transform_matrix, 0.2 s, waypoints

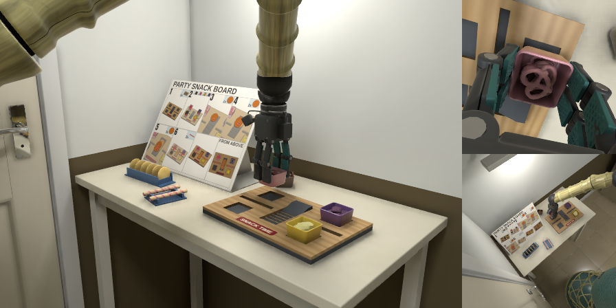R 815 -192 83, 0 0 -100, 99 -13 0, 55. Base. Camera -21 -773 417, 73 63 -27, 65 -76 0
matrix: 0.134 0.991 0.000 0.815 0.991 -0.134 0.000 -0.192 0.000 0.000 -1.000 0.083; gripper: 0.055
base: 0.000 0.000 0.000

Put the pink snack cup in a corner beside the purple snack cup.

matrix: 0.134 0.991 0.001 0.816 0.991 -0.134 0.000 -0.192 0.000 0.001 -1.000 0.079; gripper: 0.051
